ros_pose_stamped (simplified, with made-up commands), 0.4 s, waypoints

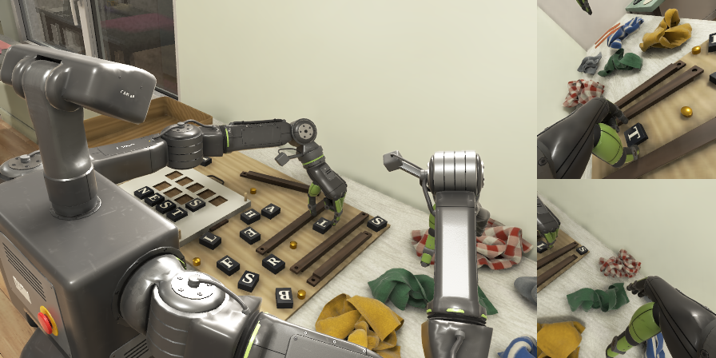R 481 -388 219, 0 0 -100, 100 0 0, 96, tips 15 -12 123, 21 106 124, 4 106 125, -13 107 122, -28 104 102. L 608 -67 47, 0 1 -100, -6 100 1, 28, tips 15 -17 124, 15 -76 125, 7 -44 74, -10 -40 66, -21 -39 60. Base. Camera -211 -552 724, 66 54 -52, 66 -75 5
right_pose: {position: {x: 0.4805, y: -0.3876, z: 0.2186}, orientation: {x: -0.707, y: -0.707, z: 0.001, w: 0.001}}
right_gripper: {position: 0.0960}
right_thumb: {thumb_x: 0.0150, thumb_y: -0.0120, thumb_z: 0.1231}
right_index: {index_x: 0.0211, index_y: 0.1056, index_z: 0.1242}
right_middle: {middle_x: 0.0040, middle_y: 0.1063, middle_z: 0.1253}
right_ring: {ring_x: -0.0125, ring_y: 0.1067, ring_z: 0.1216}
right_little: {little_x: -0.0281, little_y: 0.1044, little_z: 0.1022}
left_pose: {position: {x: 0.6079, y: -0.0670, z: 0.0469}, orientation: {x: 0.029, y: -1.000, z: -0.004, w: 0.000}}
left_gripper: {position: 0.0278}
left_thumb: {thumb_x: 0.0149, thumb_y: -0.0173, thumb_z: 0.1241}
left_index: {index_x: 0.0147, index_y: -0.0762, index_z: 0.1253}
left_middle: {middle_x: 0.0067, middle_y: -0.0440, middle_z: 0.0737}
left_ring: {ring_x: -0.0103, ring_y: -0.0400, ring_z: 0.0659}
left_little: {little_x: -0.0211, little_y: -0.0389, little_z: 0.0597}
base: {forward: 0.0000, left: 0.0000, turn_left: 0.000}

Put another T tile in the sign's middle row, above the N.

right_pose: {position: {x: 0.4808, y: -0.3871, z: 0.2185}, orientation: {x: -0.707, y: -0.707, z: 0.001, w: 0.001}}
left_pose: {position: {x: 0.6072, y: -0.0663, z: 0.0299}, orientation: {x: 0.028, y: -1.000, z: -0.003, w: 0.000}}
left_gripper: {position: 0.0194}
left_thumb: {thumb_x: 0.0150, thumb_y: -0.0252, thumb_z: 0.1232}
left_index: {index_x: 0.0157, index_y: -0.0682, index_z: 0.1244}
left_middle: {middle_x: 0.0067, middle_y: -0.0441, middle_z: 0.0735}
left_ring: {ring_x: -0.0104, ring_y: -0.0403, ring_z: 0.0659}
left_little: {little_x: -0.0207, little_y: -0.0388, little_z: 0.0597}
base: {forward: -0.0001, left: 0.0000, turn_left: 0.000}
